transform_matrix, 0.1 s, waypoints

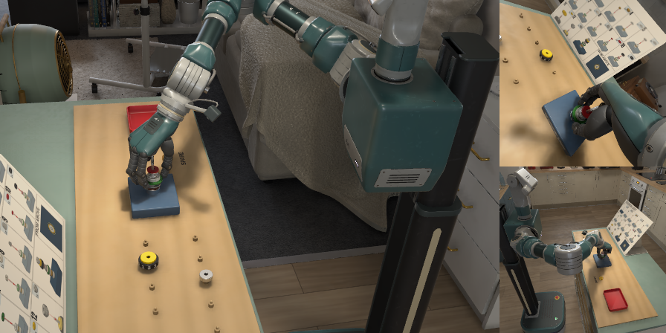R 510 -54 72, 0 0 -100, 82 58 0, 36, tips 15 21 124, 24 72 125, 6 71 126, -10 40 66, -21 39 59. Base. Camera 504 1054 894, -14 -80 -58, -99 13 7
matrix: -0.579 0.815 -0.003 0.510 0.815 0.579 -0.003 -0.054 -0.001 -0.004 -1.000 0.072; gripper: 0.036; thumb: 0.015 0.021 0.124; index: 0.024 0.072 0.125; middle: 0.006 0.071 0.126; ring: -0.010 0.040 0.066; little: -0.021 0.039 0.059
base: 0.000 0.000 0.000

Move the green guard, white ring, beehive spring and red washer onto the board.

matrix: -0.589 0.808 -0.009 0.510 0.808 0.589 -0.002 -0.054 0.004 -0.009 -1.000 0.074; gripper: 0.018; thumb: 0.015 0.022 0.125; index: 0.024 0.069 0.126; middle: 0.006 0.068 0.125
